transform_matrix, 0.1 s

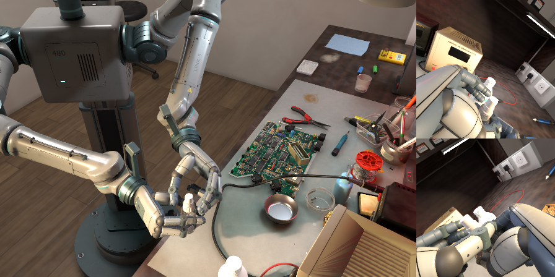R 613 319 112, 3 97 -22, 100 -3 0, 6, tips 14 36 121, 23 61 123, 6 54 121, -8 28 64, -17 31 56. L 610 302 152, 85 -39 -36, -42 -91 -1, 42, tips 15 -19 122, 24 -76 123, 7 -76 123, -9 -32 78, -18 -32 70. Camera 1054 307 694, -76 6 -65, 7 100 0
right matrix: 0.010 0.999 0.033 0.613 0.220 -0.034 0.975 0.319 0.976 -0.003 -0.220 0.112; gripper: 0.006; thumb: 0.014 0.036 0.121; index: 0.023 0.061 0.123; middle: 0.006 0.054 0.121; ring: -0.008 0.028 0.064; little: -0.017 0.031 0.056
left matrix: 0.322 -0.425 0.846 0.610 -0.158 -0.905 -0.394 0.302 0.933 -0.006 -0.359 0.152; gripper: 0.042; thumb: 0.015 -0.019 0.122; index: 0.024 -0.076 0.123; middle: 0.007 -0.076 0.123; ring: -0.009 -0.032 0.078; little: -0.018 -0.032 0.070

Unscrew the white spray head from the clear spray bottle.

right matrix: 0.010 0.999 0.033 0.612 0.220 -0.034 0.975 0.319 0.976 -0.003 -0.220 0.112; gripper: 0.000; thumb: 0.018 0.056 0.113; index: 0.022 0.049 0.120; middle: 0.005 0.048 0.118; ring: -0.008 0.028 0.063; little: -0.016 0.031 0.058
left matrix: 0.328 -0.424 0.844 0.610 -0.157 -0.905 -0.394 0.303 0.931 -0.003 -0.364 0.152; ring: -0.009 -0.031 0.077; little: -0.018 -0.032 0.071
